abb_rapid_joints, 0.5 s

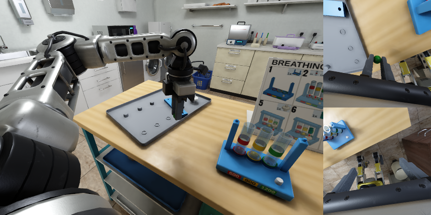R joints 155 35 -119 91 -40 104 -132, 360 -181 336, 0 0 -100, 1 -100 0, 110. L joints 120 64 -107 111 -74 96 17, 395 293 129, 0 1 -100, -48 -88 0, 19. Torso joints 284. Base. Head 46 32. Camera 103 64 380, 60 61 -53, 71 -70 0
T_ROB_R: MoveAbsJ [154.9,35.0,-119.1,91.2,-40.0,103.6,-132.0], vmax, fine, tool0;
T_ROB_R: g_MoveTo 110.0;
T_ROB_L: MoveAbsJ [120.2,64.0,-107.1,110.6,-74.5,95.5,17.0], vmax, fine, tool0;
T_ROB_L: g_MoveTo 19.0;
Set_torso [284.1];
Set_base [0.0,0.0,0.0];
Set_head [45.5,31.7];

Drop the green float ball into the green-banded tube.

T_ROB_R: MoveAbsJ [154.9,35.0,-119.1,91.1,-40.0,103.6,-132.1], vmax, fine, tool0;
T_ROB_L: MoveAbsJ [119.6,37.9,-103.1,94.0,-66.7,94.4,24.9], vmax, fine, tool0;
T_ROB_L: g_MoveTo 9.0;
